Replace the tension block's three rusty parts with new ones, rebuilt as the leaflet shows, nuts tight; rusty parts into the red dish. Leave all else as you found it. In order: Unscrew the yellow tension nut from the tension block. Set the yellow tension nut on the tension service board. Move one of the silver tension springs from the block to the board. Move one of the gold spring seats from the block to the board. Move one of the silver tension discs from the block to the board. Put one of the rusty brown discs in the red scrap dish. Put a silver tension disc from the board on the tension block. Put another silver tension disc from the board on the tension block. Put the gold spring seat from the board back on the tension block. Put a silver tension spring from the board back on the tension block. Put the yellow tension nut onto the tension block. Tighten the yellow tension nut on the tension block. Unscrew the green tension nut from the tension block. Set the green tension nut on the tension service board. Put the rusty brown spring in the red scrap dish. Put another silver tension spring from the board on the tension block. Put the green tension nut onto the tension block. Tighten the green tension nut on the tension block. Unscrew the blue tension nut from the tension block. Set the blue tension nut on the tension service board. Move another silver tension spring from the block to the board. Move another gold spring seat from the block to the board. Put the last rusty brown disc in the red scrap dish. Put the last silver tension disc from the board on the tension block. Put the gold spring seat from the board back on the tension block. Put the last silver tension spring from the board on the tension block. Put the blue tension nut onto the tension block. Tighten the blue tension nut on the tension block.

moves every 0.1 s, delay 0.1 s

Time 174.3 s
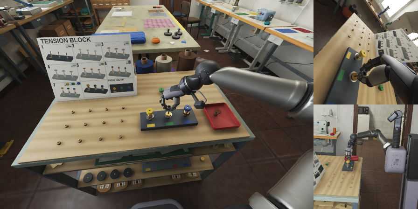C547 R511596335499600501404498529010t513527604i519548605m505551605r492536547e589550281 E493547

hold
R500503499
R500507499
R499511499
R499513500
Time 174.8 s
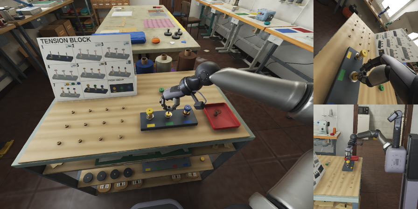C547 R511598335498600501404498529010t513527604i519548605m505551605r492536547e590551282 E493547

R499512500
R499511500t500507498m500495498r500501500
R499507499t500502500i500499500m500498500r500501500
Rt500499500i500501500m500501500r500499500
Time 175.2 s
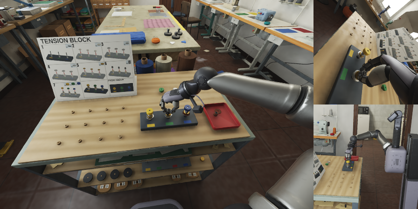C547 R511602335499600501404498529010t513527604i519548605m505551605r492536547e590551282 E493547

Rt500498500i500502500m500502500r500499500
Rt500497500i500504500m500504500
Rt500496500i500505500m500505500
Rt500494500i500509500m500506500r500499504
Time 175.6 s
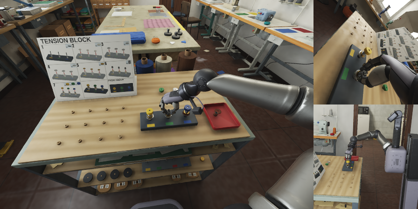C547 R511603335499600501404498529017t513523604i519551605m506554606r492535547e590552282 E493547

Rt500497500
Rt500498500r500499505
Rr500499505
hold
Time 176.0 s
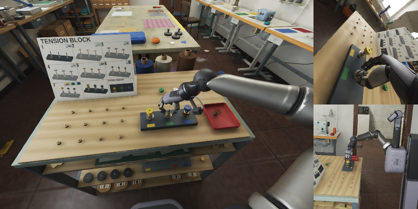C547 R511603335499600501404498529026t513520604i519558605m506559606r492534552e590552282 E493547

Rr500500503
hold
hold
R499494500500501501500t500494500i501506500m500506499
R499488500
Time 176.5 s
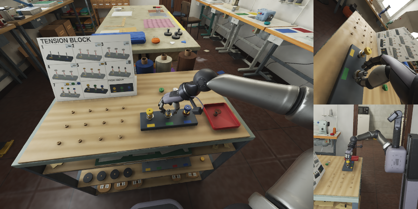C547 R511602335499600501404498529027t513520604i519559605m506559606r492534555e590552282 E493547

R500479500500503500500m500505500
R499475502500503500500i500502500
R498479512500504500500
R496487525500504500500
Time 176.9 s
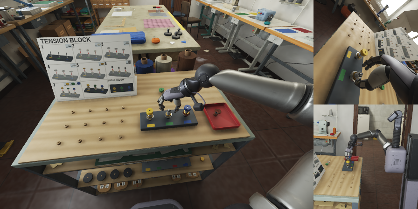C547 R511596336498600501405498532038t512514604i520565605m506565605r492534555e589549281 E493547

R494498540500504500500
R493506552500504500500
R492512559500504500500e468506535
R492515562500504500500e465511537
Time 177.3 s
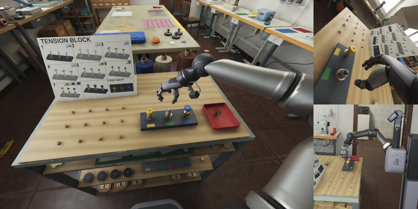C547 R509595350498600500407498536038t512514604i520565605m506565605r492534555e580548290 E493547

R492518561501505499500e463515536
R492519559501505500500
R493519553501505500500
R494518546501504500500
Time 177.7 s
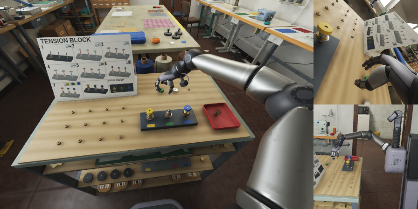C547 R507601371498600500409498541038t513514604i520565605m506565605r492534555e567554302 E493547

R495516537501504500500
R496514528501504500500
R497511519501504500500
R498508511
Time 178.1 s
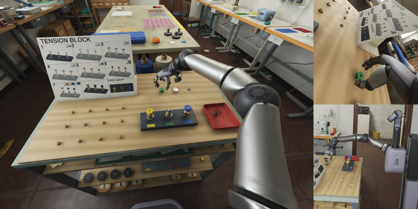C547 R505607383498600500411498545038t513514604i520565605m506565605r492534555e558560308 E493547

hold
R499501501
R499500500
hold
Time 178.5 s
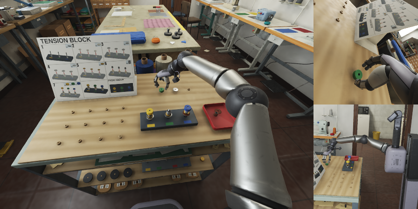C547 R505609385498600501412498547038t513514604i520565605m506565605r492534555e556561308 E493547

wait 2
R499504499
R499508498
R500511498
R500511499
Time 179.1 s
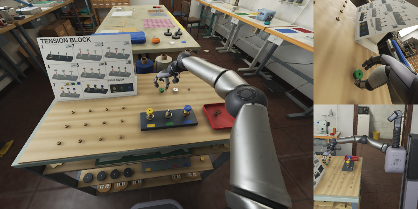C547 R505611385498600501412498547038t513514604i520565605m506565605r492534555e557562308 E493547

R500508499
R499505499
hold
hold
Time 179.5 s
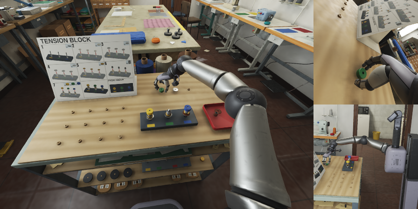C547 R505614385498600501412498547038t513514604i520565605m506565605r492534555e557563309 E493547

hold
Rt500505500i500492500m500495500
Ri500490500
Rt500505500i500495500m500495500
Rt500504500i500496500m500495500
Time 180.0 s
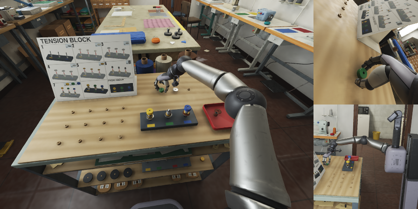C547 R505614385498600501412498547029t513518604i520557605m506561605r492534555e557563309 E493547

Rt500504500i500498500m500495500
hold
Rt500499500i500499500m500499500
Rt500504499i499497499m500497499
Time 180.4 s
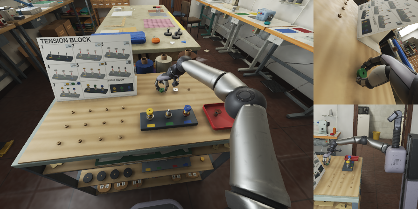C547 R505614385498600501412498547024t513520604i520556605m506557606r492534555e557563309 E493547

Rt501510498i499495499m500495498r500500498
Rt501514496i499493498m499493497
Rt501513497r500500497
R499498499t501514496i499493498m500493497
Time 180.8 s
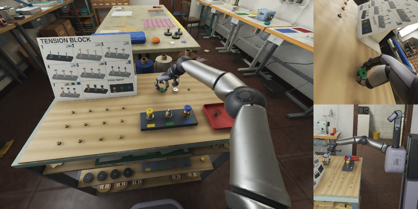C547 R505614385498600501412498547021t513522604i520555605m505556605r492534553e557563309 E493547

R499496499t501513497m500493498r500500498
R499494499r500500498
R499493499r500500498
R499492499
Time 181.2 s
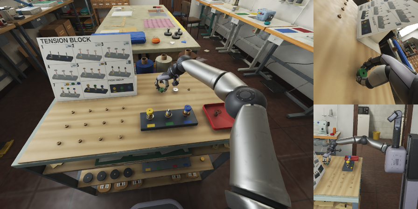C547 R505612385498600501412498547021t513522604i520555605m505555605r492534550e557562309 E493547

R500489496500498500500r500500498
R500484491500495500500
R502479480500489500500
R503475468500483500500r500501498
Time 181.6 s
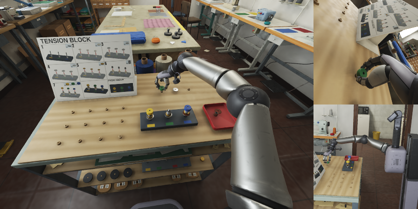C547 R505608383498600501409498542021t513522604i520555605m505555605r492534549e558560307 E493547

R504474457500479500500
R505474449500477499500e533489481
R506476444500477499500
R506478442500476500500t500513496r499501499
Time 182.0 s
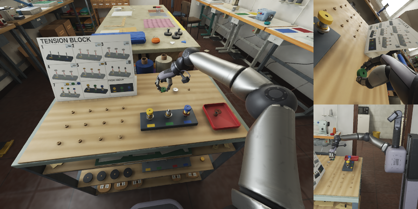C547 R507600367498600501402498518021t513522604i520555605m505555605r492535547e569556302 E493547

R506480442500476500500
R506483444499476500500
R506486448499476500500
R505490453499476500500
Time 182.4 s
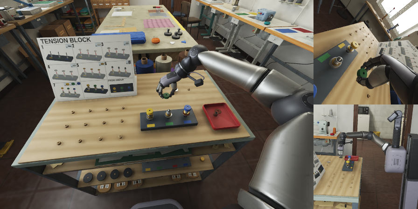C547 R510594349498600500401498490021t512522604i520555605m505556605r491536546e578554295 E493547

R504495460499476500500
R503501469500476499500
R501505478500479500500
R500507488499485500500
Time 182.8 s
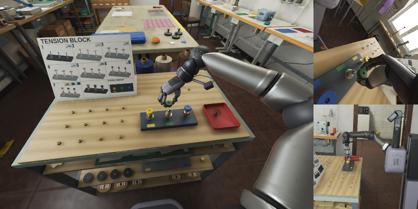C547 R511594337498600500407498463021t512522604i520555605m505556605r491536546e581554293 E493547

R500506495499491500500
hold
R499501499
hold
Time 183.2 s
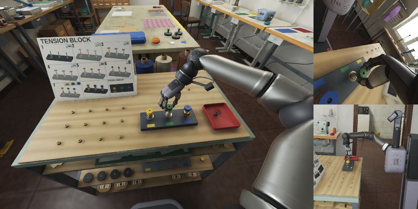C547 R511595336498600499410498456021t512522604i520555605m505556605r491536546e580555294 E493547

hold
R499500499
R499501499
R499502499
R499502499
R499503499
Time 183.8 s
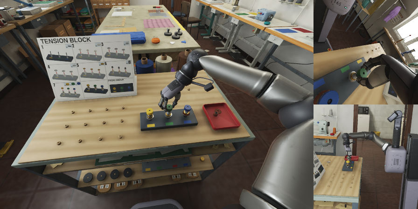C547 R511596336498600499410498456021t512522604i520555605m505556605r491536546e580555294 E493547

R499503499
hold
hold
hold
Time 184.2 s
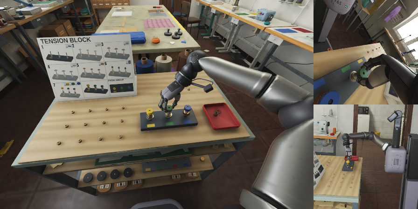C547 R511597336498600499410498456021t512522604i520555605m505556605r491536546e580556294 E493547

R499502499501500499500
R499504499501503498500
R499504500501522498500e513501489
R500502500501543498500e524498476
R500500499501559499500
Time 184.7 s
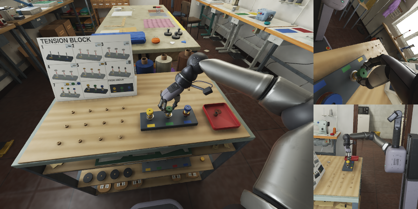C547 R511598336501600500401501485021t512522604i520555605m505556605r491536546e584555291 E493547

R500499500500565500500
R499499500500565501500
R499499500501562502500t501510498m500494498
R499499499501546502500t500504499i500497499m500497499
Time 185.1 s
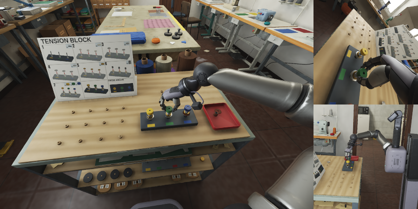C547 R511598336501600500413501549021t512522604i520555605m505556605r491536546e590549280 E493547

Rt500499500i500501500m500501500
Rt500498500i500502500m500502500
R500500500500503500500t501497500i500503500m500503500
Rt501496500i500504500m500504500
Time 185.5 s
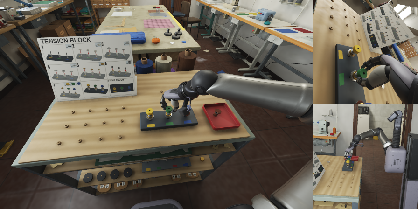C547 R511598336499600500426500567025t511520604i520557605m505558605r491536546e589545278 E493547

Rt501495500i500508500m500507500r500499503
Rm500505500r501498505
Rt501497501r501498507
R499499499
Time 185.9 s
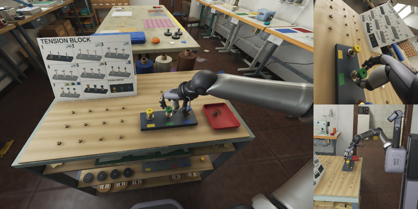C547 R511598336499600500426500567037t512515604i520565605m505564606r492534552e589545278 E493547

Rr500500504
hold
hold
R488498500r500500501
R478497501500500499500
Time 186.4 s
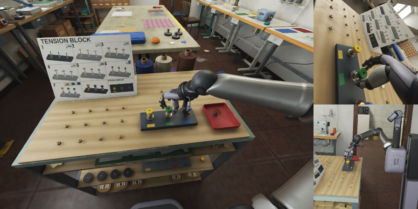C547 R509598336500600500426500567038t513514605i520565605m505564606r492534555e588545278 E493547

R473498506
R476499511
R485499519
R495500524
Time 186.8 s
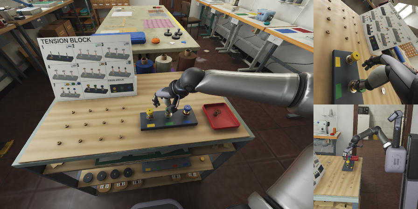C547 R503598339501600500426501568042t515510605i520565605m505564606r492534555e581540283 E493547

R509500522t497506499
R520500515t492506499
R525501502t490502499e519514491
R523501490t491497500
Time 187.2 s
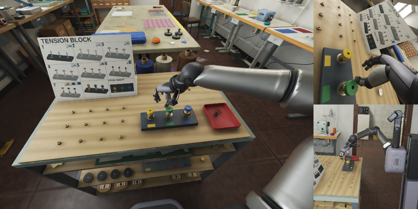C547 R507597344500600500426500568030t513522603i520565605m505564606r492534555e583543283 E493547

R513501480t495493500
R502500476t498491501
R490499479t501492501
R481499486t504494501
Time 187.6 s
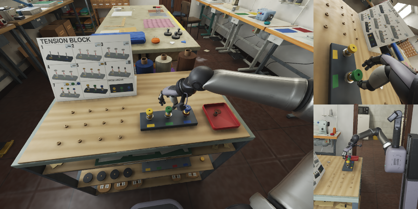C547 R509598338500600500426500567039t505513604i520565605m505564606r492534555e587544280 E493547

R477500497t507497501
R477500507t508501501
R485500518t507506500
R494500524t504509500
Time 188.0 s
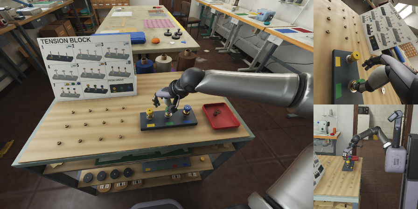C547 R503598339501600500426501568047t515505605i520565605m505564606r492534555e581540284 E493547

R508500522t500511500
R519500515t495510500
R525500503t493506500e519514491
R523501491t491499500
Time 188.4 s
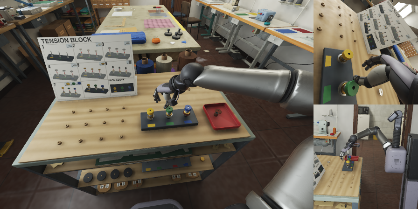C547 R507597344500600500426500568028t519524603i520565605m505564606r492534555e583543283 E493547

R514501481t490493501
R503501475t493486502
R489501474t498483502
R477501478t505484502
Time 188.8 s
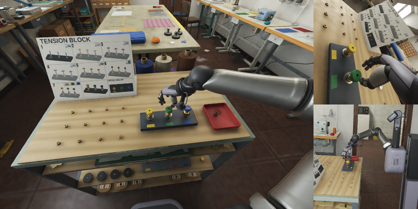C547 R508598337500600500426500567039t502513603i520565605m505564606r492534555e586544280 E493547

R471500490t510490501
R474499505t510497501
R488500520t505503500
R502500528t502505500
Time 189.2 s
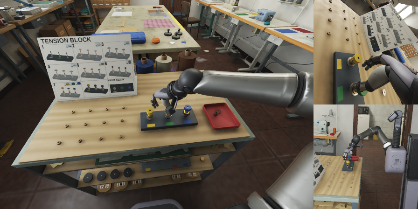C547 R502598338501600500426500567044t513508604i520565605m505564606r492534555e581540283 E493547

R516500527t500506500
R526500521t495505500e513516500
R530501507t491500500
R526501492t492496500
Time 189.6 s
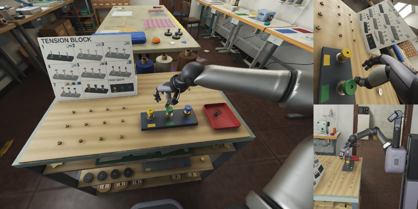C547 R509598345500600500426500568036t513516604i520565605m505564606r492534555e583544284 E493547

R511499479t497497500
R495499473t501498500
R482500474
R475500479
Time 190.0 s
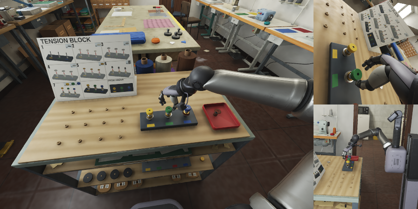C547 R509598338500600500426500568040t509512604i520565605m505564606r492534555e587544280 E493547

R472500491t505502501
R475499505t504504501
R487500520t501502500
R501500528
